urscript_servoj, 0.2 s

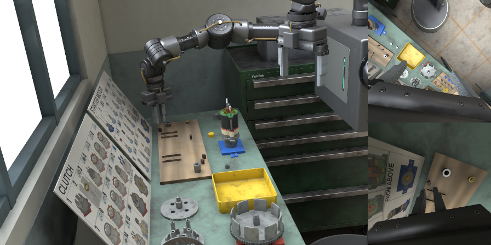R joints 101 8 -135 38 -70 41 0, 696 -281 868, 0 1 -100, -85 -53 0, 19. L joints 162 41 -113 130 -78 58 -157, 320 271 1160, 0 0 -100, -47 88 0, 110. Torso joints 636. Base. Camera 637 1266 1490, -2 -92 -39, -99 6 -10
servoj([1.7705, 0.1461, -2.3514, 0.6613, -1.2252, 0.7111, 0.0007]) # right
rq_move(212) # right
servoj([2.8345, 0.7086, -1.9665, 2.2647, -1.3538, 1.0130, -2.7468]) # left
rq_move(0) # left
set_torso([0.636])
set_base([0.000, 0.000, 0.0000])

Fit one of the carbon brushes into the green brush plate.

servoj([1.7656, 0.1452, -2.3532, 0.6534, -1.2203, 0.7052, 0.0075]) # right
servoj([2.8341, 0.7096, -1.9675, 2.2644, -1.3543, 1.0126, -2.7483]) # left
